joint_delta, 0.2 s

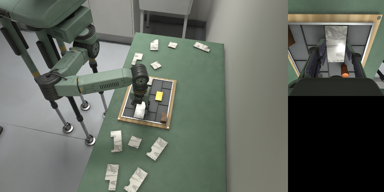R joints 81 104 -79 115 -73 93 -68, 625 -151 38, 0 0 -100, -97 -24 0, 49. Torso joints 592. Base. Camera 901 -680 942, -26 54 -80, 90 44 0

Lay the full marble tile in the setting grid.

R497502498497502503500514 B500500500
